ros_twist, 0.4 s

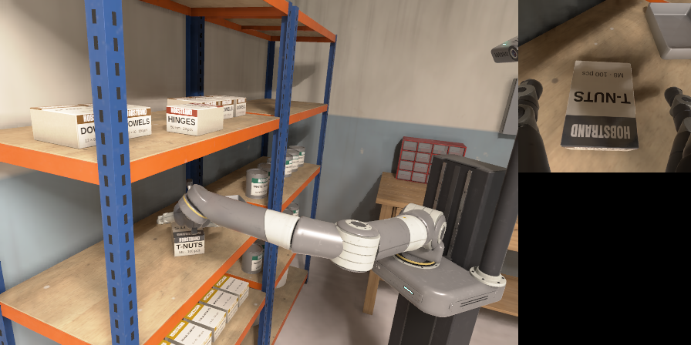R 707 -358 110, -6 -84 -53, -100 7 0, 152, tips 0 -89 177, 30 125 157, 0 87 178, -30 124 157. Camera 903 672 592, -38 -88 -29, -92 38 6

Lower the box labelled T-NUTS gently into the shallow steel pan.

twist: {linear: {x: 0.001, y: -0.017, z: -0.097}, angular: {x: 0.00, y: 0.00, z: 0.00}}
gripper: {position: 0.119}
thumb: {thumb_x: 0.000, thumb_y: 0.025, thumb_z: 0.000}
index: {index_x: 0.000, index_y: 0.000, index_z: 0.000}
middle: {middle_x: 0.000, middle_y: -0.039, middle_z: 0.000}
ring: {ring_x: 0.000, ring_y: 0.000, ring_z: 0.000}
